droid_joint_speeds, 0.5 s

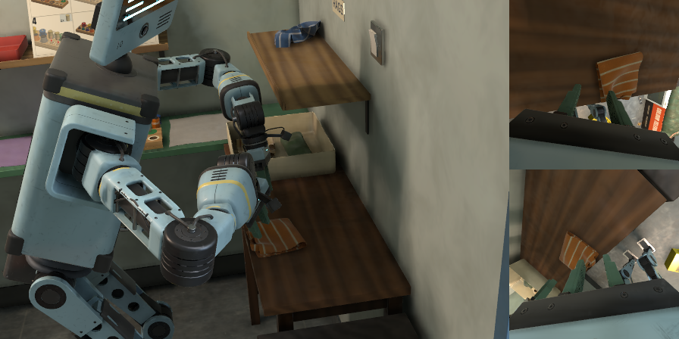R joints 89 63 -76 138 -112 71 112, 386 -185 135, 24 31 -92, -57 -72 -39, 33. L joints 106 35 -97 117 -107 65 71, 435 63 97, 12 -29 -95, -25 -94 25, 48. Torso joints 433. Base. Camera 252 -1578 994, 8 89 -45, 99 -13 -8

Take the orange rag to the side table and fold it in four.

[0.00, 0.00, 0.00, 0.00, 0.00, 0.00, 0.00, 0.70, 0.06, -0.31, -0.07, -0.33, 0.17, 0.03, -0.66, 0.56, 0.000, 0.000, 0.000, 0.000]
